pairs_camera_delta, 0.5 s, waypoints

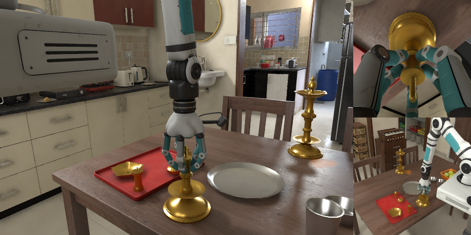R 25 128 682, 3 97 24, -78 17 -60, 30, tips 0 -23 147, 22 -7 147, 14 18 147, -13 19 147, -21 -7 147. Base. Camera 430, -3 -97 -25

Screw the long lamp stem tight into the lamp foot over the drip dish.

position x=+0 y=-1 z=+0 rotation rx=+0.6 ry=+12.9 rz=+2.9 grip=-23 thumb thumb_x=+0 thumb_y=+8 thumb_z=-1 index index_x=-7 index_y=+3 index_z=-1 middle middle_x=-5 middle_y=-6 middle_z=-1 ring ring_x=+4 ring_y=-6 ring_z=-1 little little_x=+7 little_y=+2 little_z=-1 | base forward=+0 left=+0 turn_left=+0.0
